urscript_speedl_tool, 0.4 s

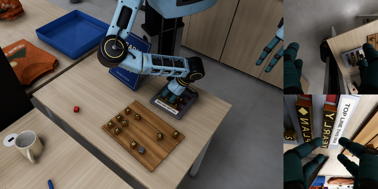R 110 761 674, -37 91 21, -47 1 -88, 28, tips 19 -22 131, 19 22 131, -19 21 131, -19 -21 131. L 442 475 580, 0 100 0, -88 0 -48, 112, tips 19 66 131, 19 -66 131, -19 -66 131, -19 66 131. Base. Camera 836, 0 75 67, 100 0 0

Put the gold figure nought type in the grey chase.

speedl(in_tool([0.034, 0.257, -0.012, -0.20, 0.00, -0.44]), a=5) # right
rq_move(192) # right
set_thumb([0.000, 0.000, 0.000]) # right
set_index([0.000, 0.000, 0.000]) # right
set_middle([0.000, 0.000, 0.000]) # right
set_ring([0.000, -0.003, 0.000]) # right
speedl(in_tool([0.000, 0.000, 0.000, 0.00, 0.00, 0.00]), a=5) # left
rq_move(0) # left
set_thumb([0.000, 0.000, 0.000]) # left
set_index([0.000, 0.000, 0.000]) # left
set_middle([0.000, 0.000, 0.000]) # left
set_ring([0.000, 0.000, 0.000]) # left
set_base([0.000, 0.000, 0.000])
